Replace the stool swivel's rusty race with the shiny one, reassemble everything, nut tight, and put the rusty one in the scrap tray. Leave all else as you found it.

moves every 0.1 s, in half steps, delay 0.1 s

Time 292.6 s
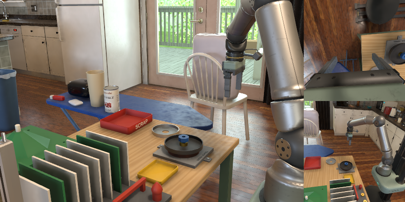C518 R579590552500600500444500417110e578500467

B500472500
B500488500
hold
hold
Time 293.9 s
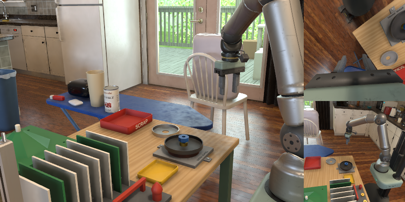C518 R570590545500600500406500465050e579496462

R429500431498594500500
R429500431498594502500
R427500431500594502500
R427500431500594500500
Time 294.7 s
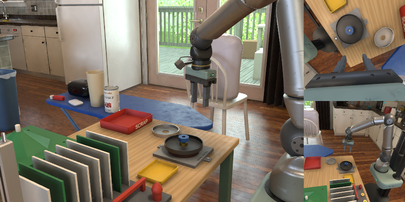C518 R535591512500600500460500592050e580492445

R446554448500584500500
R459574463500570500500
R476576480500542500500
R491566491500514502500
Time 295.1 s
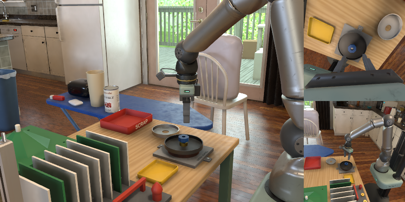C518 R525602503501600500513500599050e574493445

R500538496
R500512500
R500500500500500500500
hold
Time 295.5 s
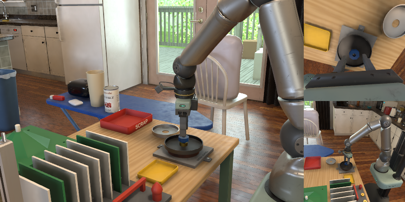C518 R524611501500600500519500598050e569494448

R500502500
R500512500
R500524500
R500530502
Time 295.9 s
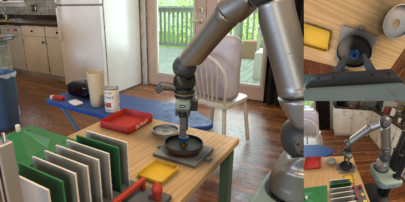C518 R524612501500600500519500598050e568495448

R500530500
R500518500
hold
hold
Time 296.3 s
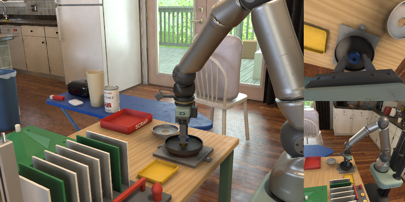C518 R524618501500600500519500598050e564496450

hold
R500500500500500500460
R500500500500500500460
R500500500500500500460
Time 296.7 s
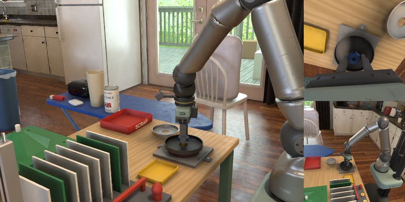C518 R524618501500600500519500598035e564496450

hold
R500500502500476500500
R500500502500430500500
R500500502500398500500
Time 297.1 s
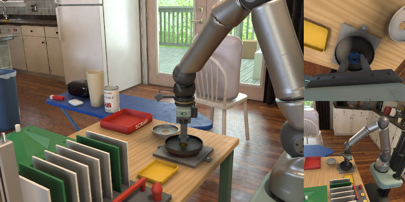C518 R524618501500600500505500600034e564496450

R500500502500388500500
R500500502500388500500
R500500502500390500500
R500500500500390500500
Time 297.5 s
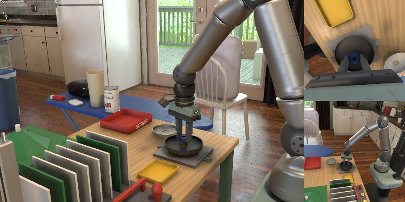C518 R524618501500600500422500563034e567496453

R500500500500390500500
R502500500500390500500
R502500500500390500500
R502500500500390500500
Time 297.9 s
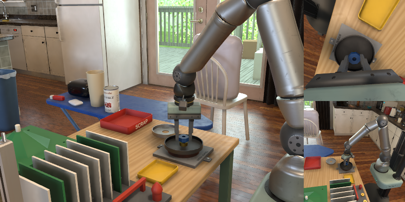C518 R524618501500600500400500494034e569496455

R502500500500390500500
R502500500500390500500
R502500500500390500500
R502500500500390500500
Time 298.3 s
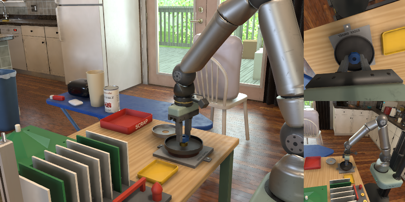C518 R524618501500600500438500421034e571496457

R502500500500390500500
R502500502500390500500
R502500502500390500500
R502500502500390500500
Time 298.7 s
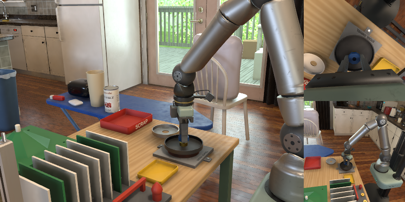C518 R524618501500600500518500402034e573496459

R502500502500390500500
R502500502500390500500
R502500502500390500500
R502500502500390500500
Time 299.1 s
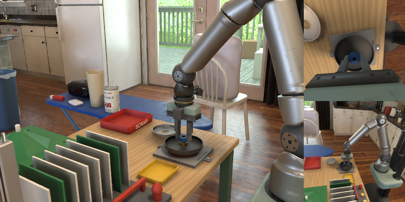C518 R524618501500600500586500448034e575496461

R502500502500390500500
R502500502500390500500
R502500504500390500500
R502500504500414500500
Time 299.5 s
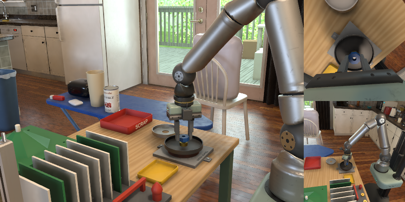C518 R524618501500600500595500530034e578496464

R502500502500460500500
hold
R500500502500500500500
hold
R500500500
hold
